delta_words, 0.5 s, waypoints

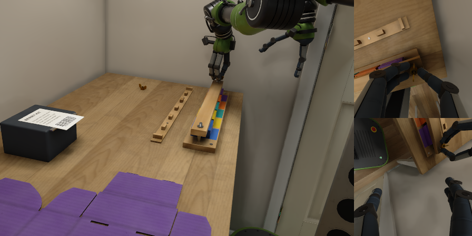R 382 212 1091, -33 91 24, -74 -41 54, 126, tips 0 -75 146, 12 74 147, -12 74 147. L 180 294 1122, -1 100 -2, 61 2 79, 15, tips 0 17 146, 12 -15 146, -12 -15 145. Base. Camera 373, 4 39 92, 100 -9 0

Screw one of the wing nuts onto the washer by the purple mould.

R right 0 tipaway 0i500500500m500500500 L right 1 up 1 near 28 tipaway 1 tipright 1 open 18t500509499i500491500m500491501 B500500500
